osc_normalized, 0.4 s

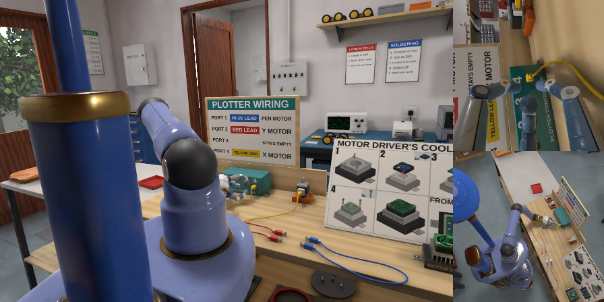R 604 166 56, 82 -52 -23, 12 55 -83, 28, tips 0 -22 140, 20 12 147, 18 -10 95. Base. Camera -386 -362 485, 83 51 -24, 51 -86 -6

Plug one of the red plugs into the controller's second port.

[-0.019, 0.078, 0.094, 0.297, 0.095, -0.556, 0.60, 0.000, 0.000, 0.000, 0.000, 0.000, 0.000, 0.000, 0.000, 0.000, 0.000, 0.000, 0.000]
